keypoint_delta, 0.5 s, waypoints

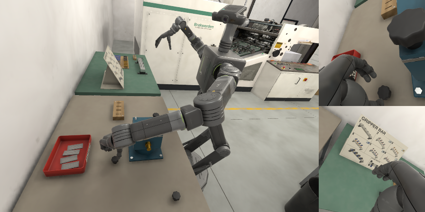R 71 275 1329, 0 100 0, -100 0 2, 96, tips 15 -12 123, 21 106 124, 4 106 125, -13 107 122, -28 104 102. L -125 567 461, 1 100 1, 64 0 -77, 43, tips 15 -18 125, 23 -76 126, 6 -75 125, -10 -40 66, -21 -39 60. Base. Camera 641, 7 54 84, 99 -13 0

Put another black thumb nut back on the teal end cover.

R500500500 L500539500495501503501501497t500500500i500500500m499500500r500500500l501500499 B500500500
